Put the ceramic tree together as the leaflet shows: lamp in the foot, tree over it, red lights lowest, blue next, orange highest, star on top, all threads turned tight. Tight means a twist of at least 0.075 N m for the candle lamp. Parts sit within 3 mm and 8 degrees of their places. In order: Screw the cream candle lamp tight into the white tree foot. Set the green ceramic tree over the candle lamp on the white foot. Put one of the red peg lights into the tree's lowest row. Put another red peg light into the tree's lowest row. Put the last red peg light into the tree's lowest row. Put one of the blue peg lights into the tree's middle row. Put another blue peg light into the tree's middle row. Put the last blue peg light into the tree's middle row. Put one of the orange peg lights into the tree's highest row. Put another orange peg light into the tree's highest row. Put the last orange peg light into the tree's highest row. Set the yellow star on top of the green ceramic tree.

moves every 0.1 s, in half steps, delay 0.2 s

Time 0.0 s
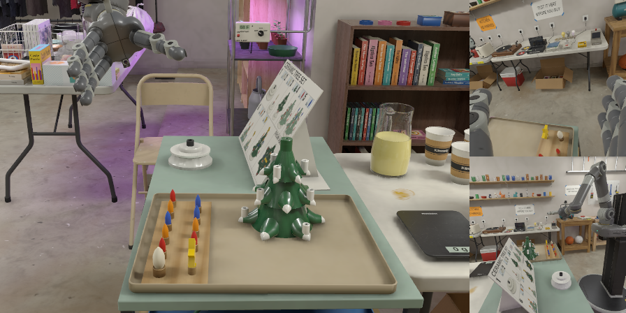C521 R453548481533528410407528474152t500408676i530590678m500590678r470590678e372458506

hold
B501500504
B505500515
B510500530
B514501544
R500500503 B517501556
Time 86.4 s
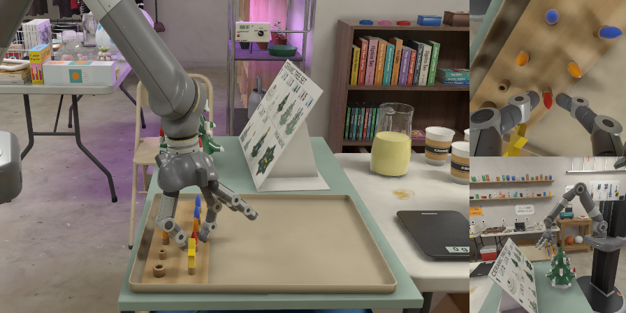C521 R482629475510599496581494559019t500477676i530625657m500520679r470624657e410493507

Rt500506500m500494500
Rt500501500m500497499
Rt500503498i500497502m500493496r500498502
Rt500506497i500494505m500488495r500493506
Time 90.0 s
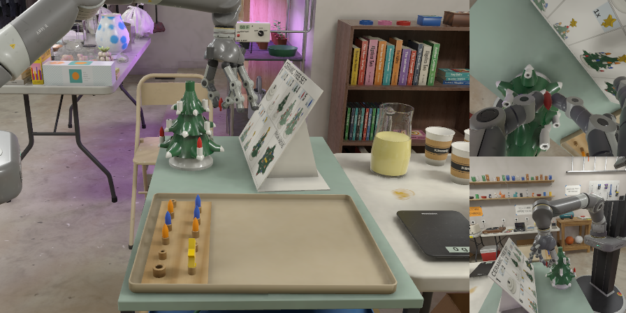C521 R491598615497599488577495436008t500483676i530598675m500514678r470594676e410523571

R480544493502502501500
R489526492e487494505
R496510495
hold
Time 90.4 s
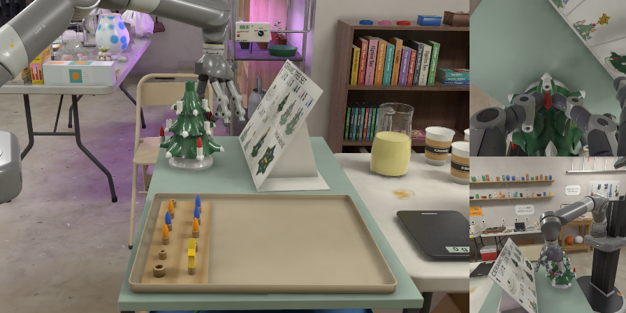C521 R484610618496599488573495432008t500483676i530598676m500514678r470594676e405523574

hold
hold
R501504498
R503510500
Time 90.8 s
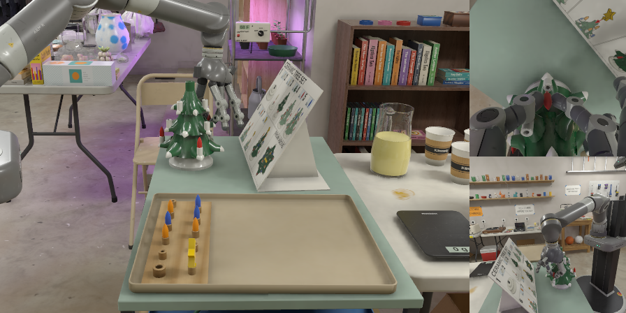C521 R484611618496599489573495432008t500483676i530598676m500514678r470594676e404523575

R502512501
R502512501
R500512500
R500512500
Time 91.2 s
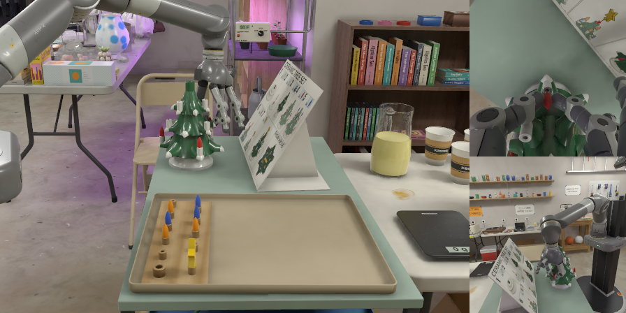C521 R484613618496599489573495432008t500483676i530598676m500514678r470594676e405523575

R500512500
R500512500
hold
hold
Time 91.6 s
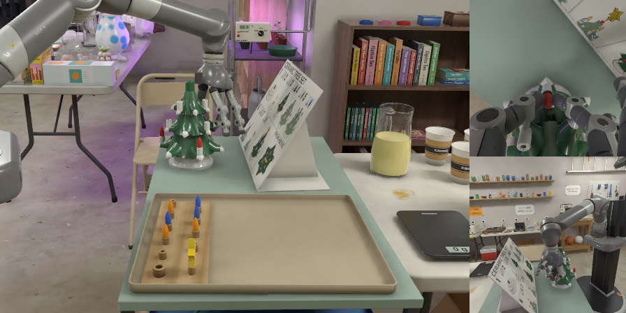C521 R484616618496599489573495432008t500483676i530598675m500514678r470594676e405524576

hold
hold
Rt500506498m500491497
Rt500502499m500497499
R500498500t500499500m500501500
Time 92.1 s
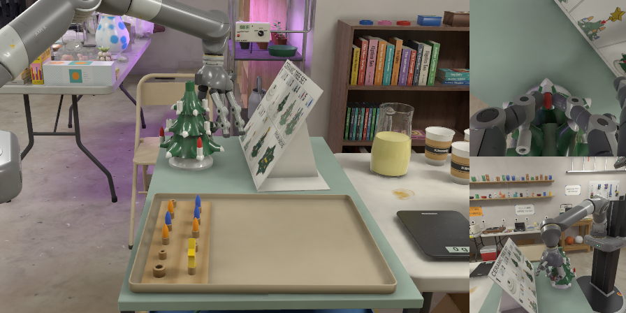C521 R484616618496599489573495432008t500483676i530598676m500514678r470594676e405525576

Rt500498500m500502500
Rt500496500m500503500
R500496500t500495500m500504500
R502482504t500493500i500513492m500507500r500514493
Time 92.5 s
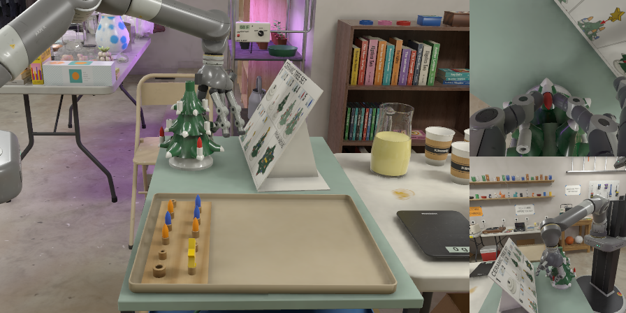C521 R484616618496599489573495432011t500482676i530598676m500516679r470594676e405525576

R509464509i500519487r500517491
R516446511i500520487r500521488
R520432514i500515489r500515490
R526418508501500498500i500510493r500512491
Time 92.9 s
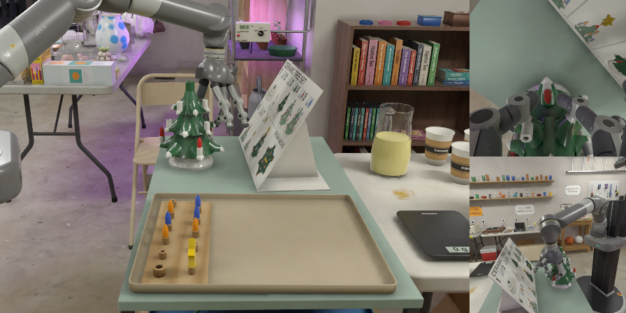C521 R486610619496599489573495432024t500475676i530611668m500523678r470607670e406525575

R534414497502500497500r500509493
R543434467505500496500i500504496
R546464437506500495500r500504497
R533490418507502493500
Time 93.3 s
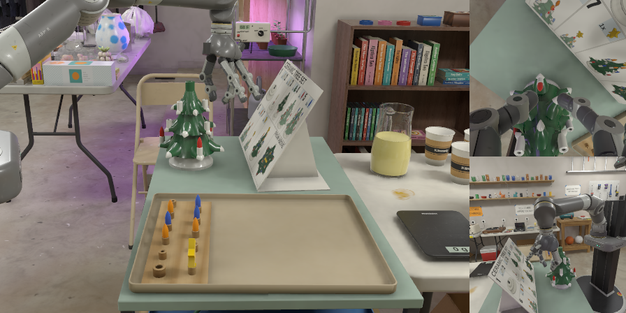C521 R492593620498600490573495432026t500474676i530622659m500524679r470622659e411526572

R514508414509502491500
R502516411509500491500
R494520401510500490500
R487520396510502490500
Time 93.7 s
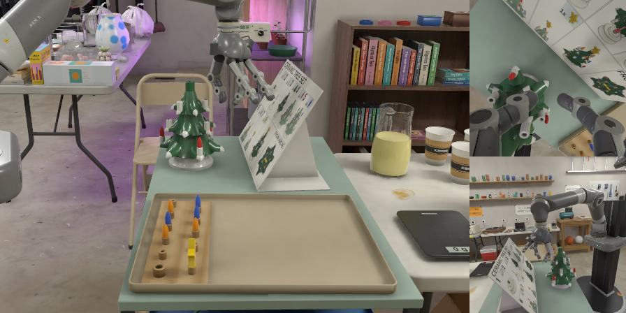C521 R498591605503600496573495431026t500474676i530625657m500524679r470625657e408514564

R482518397510502490500
R480520400510502490500e459448447
R478522399509502491500
R476520398509500491500
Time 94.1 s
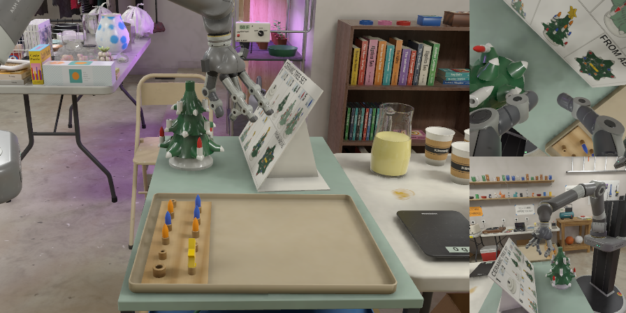C521 R496597580511599505572495430026t500474676i530625657m500524679r470625657e399499552

R476520398510500490500
R474520398510502490500
R472520400509502491500
R475520400509502491500
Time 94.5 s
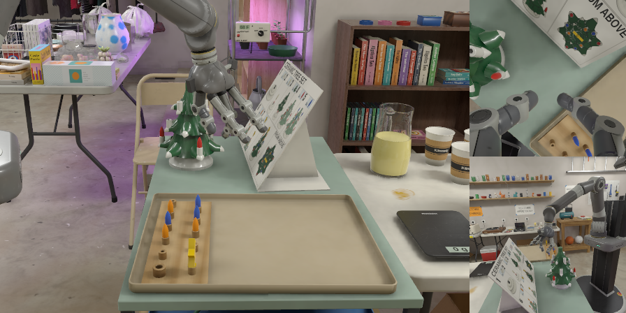C521 R491601558519597513571495430026t500474676i530625657m500524679r470625657e392490538

R477522401509502491500
R476526402509502491500
R475532407509500491500
R477536418507500493500
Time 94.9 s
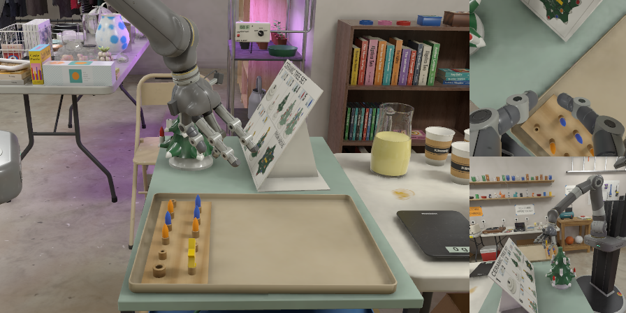C521 R486606535526595519570496429026t500474676i530625657m500524679r470625657e387484525

R483540434505502493500
R489540456503502495500
R493536475
R496524488
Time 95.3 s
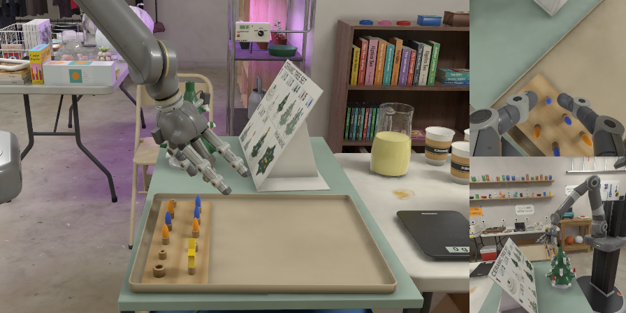C521 R482613520531592524569495428026t500474676i530625657m500524679r470625657e388483517

hold
hold
hold
hold
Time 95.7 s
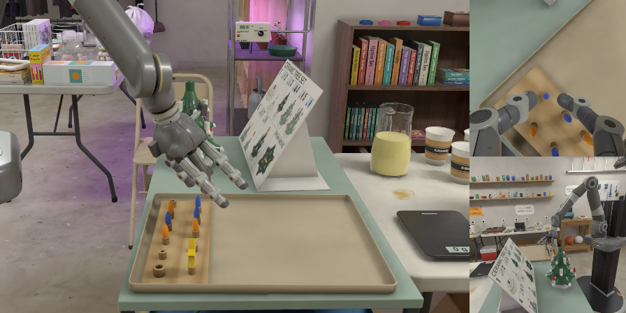C521 R481619517531592525569496428026t500474676i530625657m500524679r470625657e392485516

R502512501
R502526501
R500536500
R499538502
R498532499
